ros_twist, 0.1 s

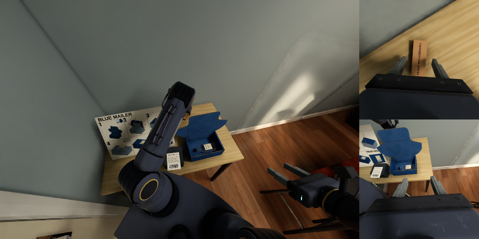R 313 -230 336, 58 50 -65, 65 -76 -1, 60. L 649 289 42, 37 3 -93, 8 -100 0, 69. Base. Camera 40 33 784, 55 28 -78, 45 -89 0

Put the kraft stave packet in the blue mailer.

right_twist: {linear: {x: 0.000, y: 0.000, z: 0.000}, angular: {x: 0.00, y: 0.00, z: 0.00}}
right_gripper: {position: 0.060}
left_twist: {linear: {x: 0.004, y: -0.004, z: -0.055}, angular: {x: 0.00, y: 0.00, z: 0.00}}
left_gripper: {position: 0.069}
cmd_vel: {linear: {x: 0.000, y: 0.000}, angular: {z: 0.00}}
